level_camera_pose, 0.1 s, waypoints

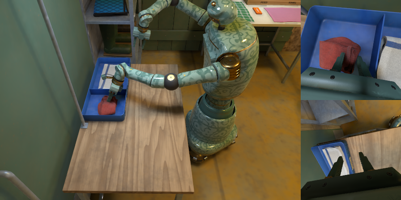R -75 815 1286, -23 97 0, 97 23 -1, 49. L -246 956 925, -44 88 -19, 0 22 98, 38. Base. Camera 1796, 0 72 69, 100 -1 0
R481704572477597500597523499049 L439739481456588481500522598038 B500500500

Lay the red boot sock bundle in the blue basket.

R481704572476597500597524499049 L441728484456588481501521598038
